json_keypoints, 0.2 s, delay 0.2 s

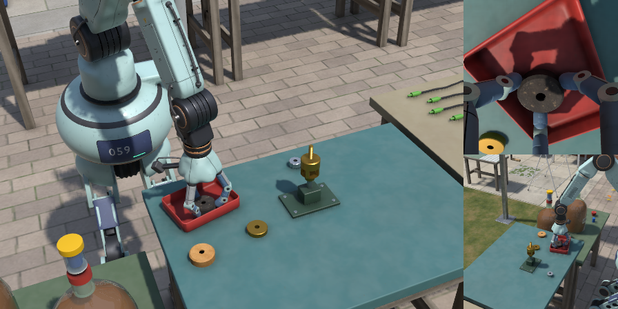R 388 127 22, -1 0 -100, -73 69 0, 48, tips 0 -32 146, 27 16 146, -28 16 146. Camera 1332 -69 871, -77 22 -60, 31 95 -5
{"arm": {"points": [388.9, 127.8, 141.7, 412.8, 104.2, 21.6, 363.8, 150.7, 21.7], "thumb": [0.0, -32.0, 145.7], "index": [27.2, 16.1, 145.9], "middle": [-27.7, 15.6, 145.8]}}

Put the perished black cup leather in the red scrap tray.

{"arm": {"points": [388.8, 127.7, 140.3, 414.0, 103.2, 20.3, 363.0, 151.7, 20.3], "thumb": [0.0, -34.3, 145.8], "index": [29.5, 16.9, 146.0], "middle": [-29.8, 16.6, 145.9]}}
